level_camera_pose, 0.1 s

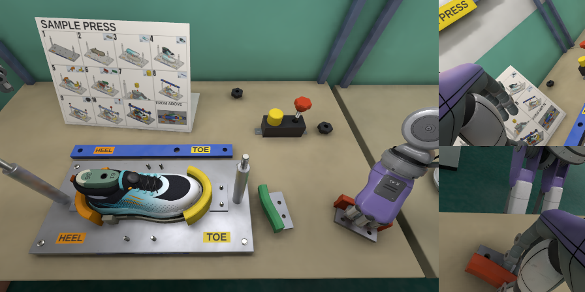R 323 456 137, 14 99 7, -61 14 -78, 12, tips 14 22 126, 22 49 122, 5 50 120, -12 50 119. L -311 179 207, 20 94 28, -54 34 -77, 36, tips 15 -21 125, 21 -72 126, 4 -72 125, -13 -72 122. Base. Head 0 54. Camera 494, 0 81 58, 100 0 0
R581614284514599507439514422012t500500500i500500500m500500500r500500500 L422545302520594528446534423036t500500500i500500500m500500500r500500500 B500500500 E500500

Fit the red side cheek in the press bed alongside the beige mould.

R581612284514599507439514422000t498508499i499495498m500498500r500500499
